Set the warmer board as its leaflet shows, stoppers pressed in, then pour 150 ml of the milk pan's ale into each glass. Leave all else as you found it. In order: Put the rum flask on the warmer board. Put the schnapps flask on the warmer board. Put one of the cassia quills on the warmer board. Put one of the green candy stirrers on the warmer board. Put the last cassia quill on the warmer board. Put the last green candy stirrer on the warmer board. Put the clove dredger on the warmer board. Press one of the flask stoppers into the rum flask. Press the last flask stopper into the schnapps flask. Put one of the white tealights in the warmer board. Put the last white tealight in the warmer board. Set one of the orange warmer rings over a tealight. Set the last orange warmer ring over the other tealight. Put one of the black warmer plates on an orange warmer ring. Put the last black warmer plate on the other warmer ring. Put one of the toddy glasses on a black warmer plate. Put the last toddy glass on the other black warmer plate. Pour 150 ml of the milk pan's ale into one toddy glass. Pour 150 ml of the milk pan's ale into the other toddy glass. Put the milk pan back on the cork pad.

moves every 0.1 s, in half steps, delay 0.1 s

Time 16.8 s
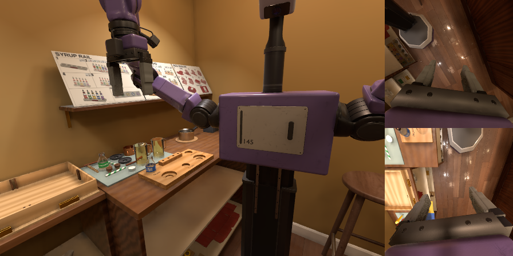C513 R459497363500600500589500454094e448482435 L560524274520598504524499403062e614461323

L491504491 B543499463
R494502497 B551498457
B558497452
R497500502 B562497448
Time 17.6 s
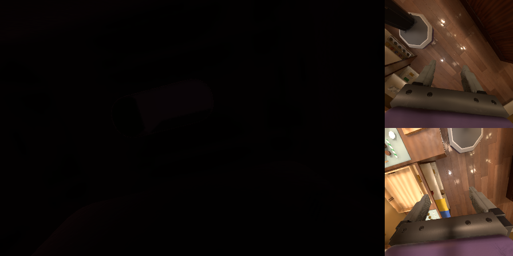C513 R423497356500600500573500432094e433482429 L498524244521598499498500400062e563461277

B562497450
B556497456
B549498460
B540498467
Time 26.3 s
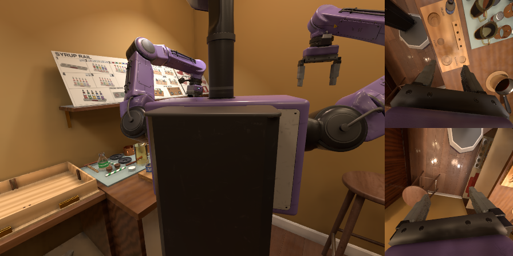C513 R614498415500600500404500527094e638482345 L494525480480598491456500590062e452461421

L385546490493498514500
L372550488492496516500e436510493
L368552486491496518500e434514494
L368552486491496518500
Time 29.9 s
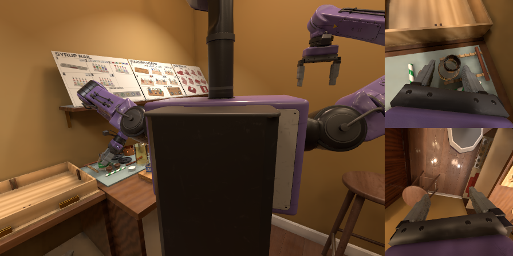C513 R613498415500600500404500527094e638482345 L371589465441572463446500584065e402497420

L496508498
hold
L500500500500500500472
hold
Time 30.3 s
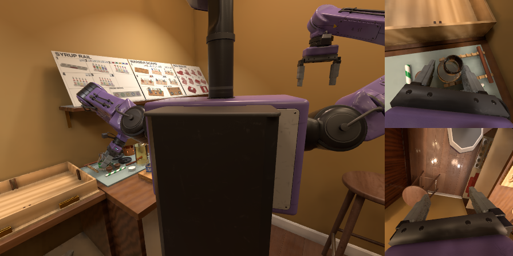C513 R613497415500600500404500527094e638482345 L370591464441572463447500585065e401499420

hold
hold
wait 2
L502486501500502500500
L506468505500504500500
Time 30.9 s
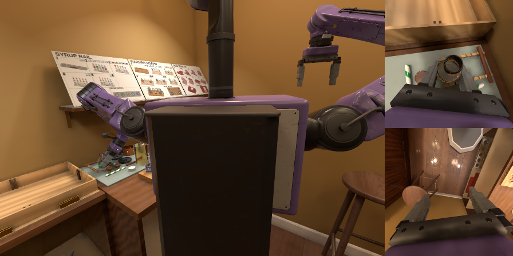C513 R613497415500600500404500527094e638482345 L370591465441572463447500585049e401499420

L523442516500508500500
L545420531500510500500e520454496
L566408542499512502500e530450503
L582404552500512500500
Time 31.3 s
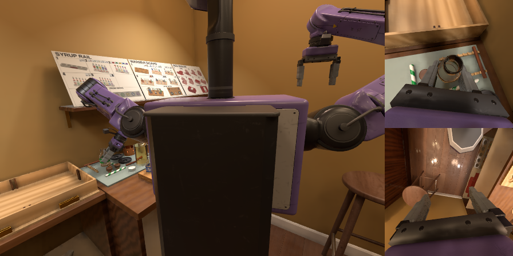C513 R613497415500600500404500527094e638482345 L373584467440572466450500587049e403493419

L591410554500514500500
L600416556500514500500
L607424555497516501500e561458530
L611432555498514499500e564464534
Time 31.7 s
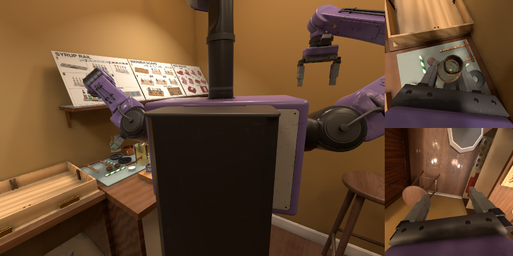C513 R613497415500600500404500527094e638482345 L387568476437572471457499590049e410485421

L618444554500514500500e567470536
L624454552500514500500e575474537
L629466550500516500500e579480539
L631474547500516500500e583486539
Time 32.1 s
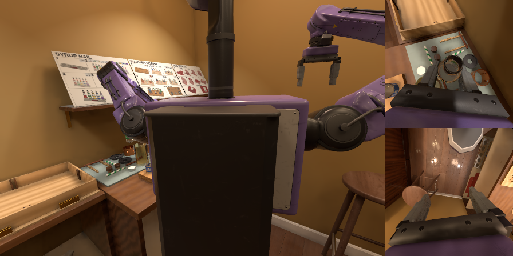C513 R613497415500600500404500527094e638482345 L407558485435572476465500594049e422479427

L634486544500516500500e585494540
L635498542501514498500
L636510541501514498500
L634518540501514498500
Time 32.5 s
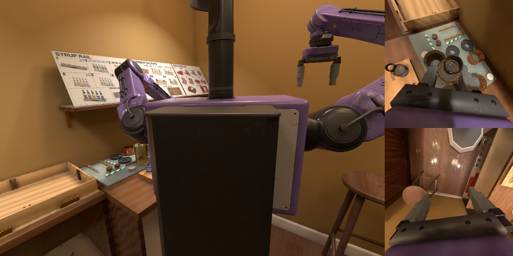C513 R613498415500600500404500527094e638482345 L429555492433571481473500596049e437478434

L633530537500516500500
L630540535500516500500e588542539
L627554532500514500500
L621564531501514498500
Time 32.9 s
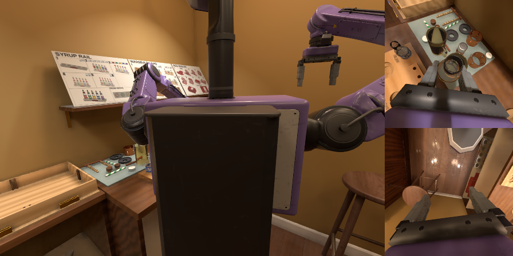C513 R614498415500600500404500527094e638482345 L452559499431571487482500598049e453482440

L615576530501514498500
L611582528501514498500
L601588526503512499500
L588588521503512499500
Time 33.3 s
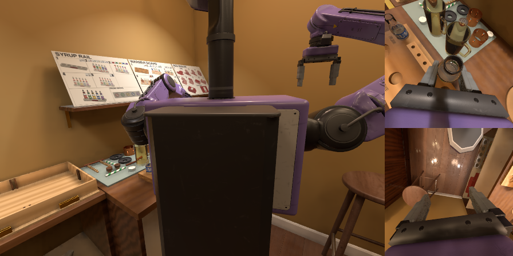C513 R613497415500600500404500527094e638482345 L472571504431572492489501599049e468493446

L564574516503510499500
L539556511
L517532506501504498500
hold
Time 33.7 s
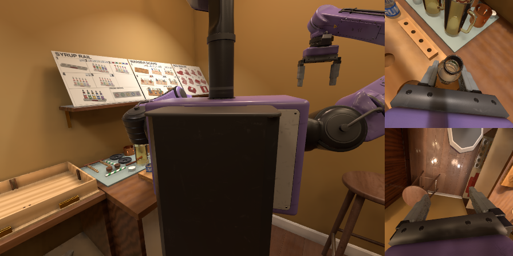C513 R614498415500600500404500527094e638482345 L485584506430572496495500600049e479506447

L499504502
hold
hold
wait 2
L498502499500498500500
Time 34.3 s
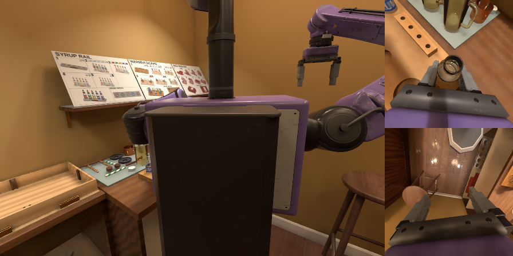C513 R614498415500600500404500527094e638482345 L485586507431572497496500600049e480508447

L498506499
L500510500
L500512500
L500512500
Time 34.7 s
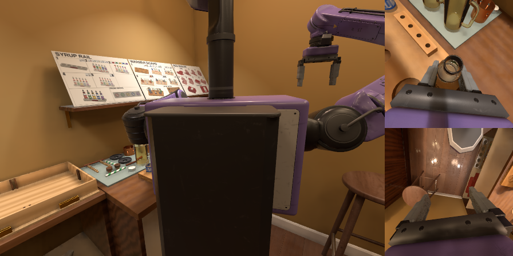C513 R613498415500600500404500527094e638482345 L485587507431572496495500600049e480509448

L500510500
L500510500
L500512500e496512503
L500512500
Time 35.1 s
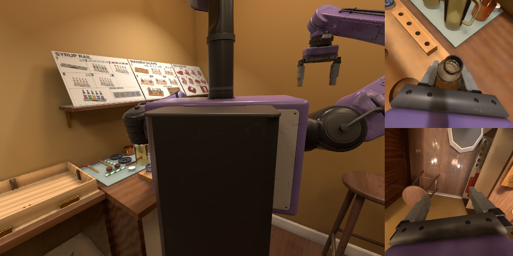C513 R614498415500600500404500527094e638482345 L485589507431572496495500600049e480510448

L500510500
hold
hold
hold
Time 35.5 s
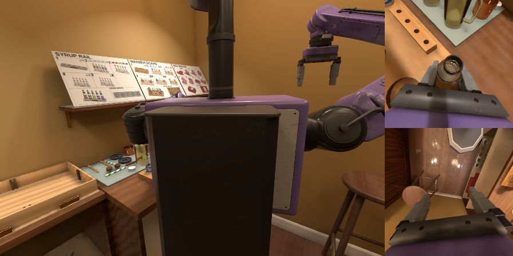C513 R613498415500600500404500527094e638482345 L485591507431572496495500600049e480512448

L501500498500500500513
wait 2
L498500499
L500498500
L504490502
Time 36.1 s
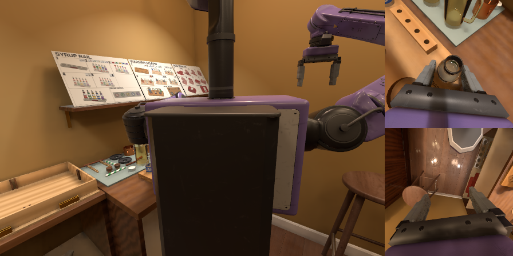C513 R614498415500600500404500527094e638482345 L485591507431572496495500600062e480512448

L510480503
L519462503
L526448502
L531438500
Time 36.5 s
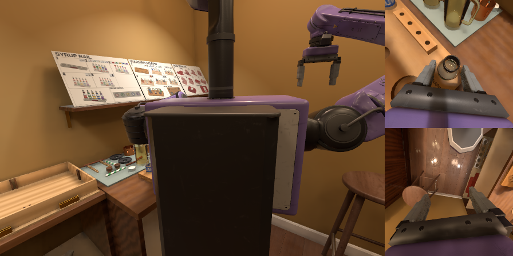C513 R613498415500600500404500527094e638482345 L487587507431572497495500600062e480511448

L533434501
L530434502
L529440501
L522452500
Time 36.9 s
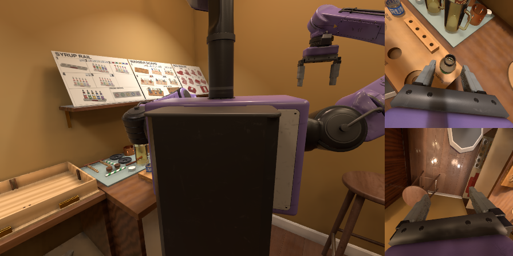C513 R614498415500600500404500527094e638482345 L493576507431572497495500600062e483507446

L516466499
L509480500
hold
hold
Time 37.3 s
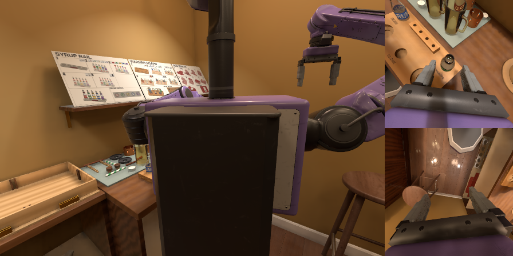C513 R614498415500600500404500527094e638482345 L495570507431572497495500600062e485505445

hold
hold
L500500500e490508506
Le479514512
Le471520514
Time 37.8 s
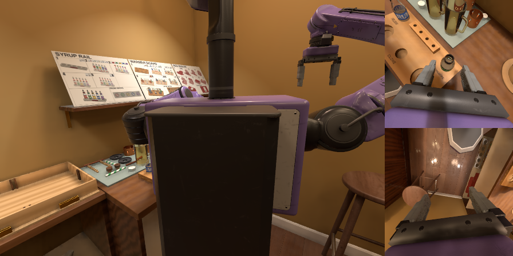C513 R614498415500600500404500527094e638482345 L495570507431572496495500600062e485506445

Le470526516
Le470532516
Le473532514
Le472534511
